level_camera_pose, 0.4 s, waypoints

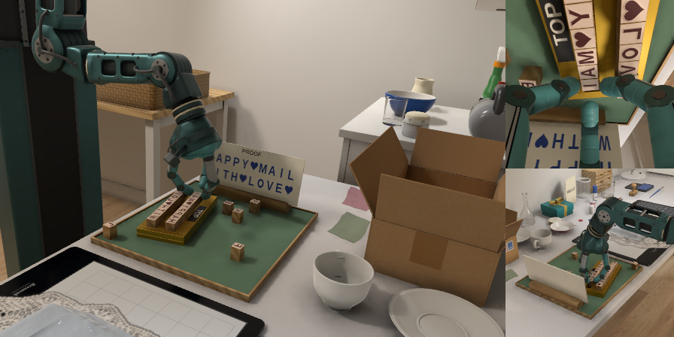R -84 347 802, 7 97 22, -65 -12 75, 21, tips 0 -21 153, 18 10 152, -13 7 150. Base. Camera 399, 3 35 94, 100 -8 0
R479587450507597522435488575021t500500500i500500500m500500500 B500500500

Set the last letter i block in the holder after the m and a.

R478582449507597522435488575025t500498500i502501501m497502501
